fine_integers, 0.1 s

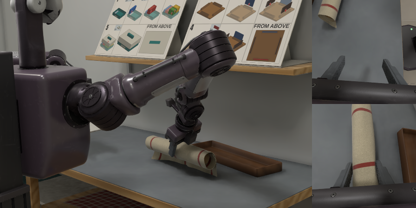R 497 -166 71, 39 48 -78, 91 -31 27, 48. L 450 157 117, 1 -55 -84, -97 22 -15, 80. Base. Camera -882 -1075 521, 80 58 -18, 58 -81 -4
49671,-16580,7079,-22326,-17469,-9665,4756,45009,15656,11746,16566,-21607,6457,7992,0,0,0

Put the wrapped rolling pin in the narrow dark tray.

53208,-20242,7142,-22759,-18023,-11326,2995,45474,16197,11867,16529,-21729,6788,7992,0,-2,1
